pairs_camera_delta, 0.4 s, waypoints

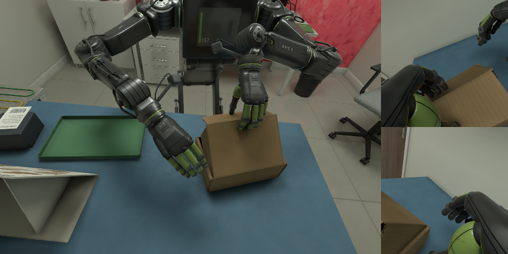R 9 80 503, 43 65 63, 50 41 -76, 64, tips 15 8 124, 21 87 125, 4 87 125, -13 87 122, -27 88 109. L 139 -26 565, -19 75 63, -23 -66 72, 57, tips 16 -11 125, 21 -83 126, 4 -83 125, -12 -83 122, -28 -86 110. Base. Camera 1367, 4 -68 -73

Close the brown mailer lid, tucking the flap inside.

R: position x=+59 y=+26 z=-12 rotation rx=-9.1 ry=-29.5 rz=-6.4 grip=+9 thumb thumb_x=+0 thumb_y=-4 thumb_z=+0 index index_x=+0 index_y=+4 index_z=+0 middle middle_x=+0 middle_y=+4 middle_z=+0 ring ring_x=+0 ring_y=+4 ring_z=+0 little little_x=+0 little_y=+6 little_z=-1 | L: position x=+0 y=+1 z=+0 rotation rx=-0.1 ry=+0.0 rz=+0.0 grip=-3 thumb thumb_x=-1 thumb_y=-4 thumb_z=+0 index index_x=+0 index_y=+1 index_z=+0 middle middle_x=+1 middle_y=+0 middle_z=-1 ring ring_x=+0 ring_y=+1 ring_z=+0 little little_x=+0 little_y=+1 little_z=+0 | base forward=+0 left=+0 turn_left=+0.0
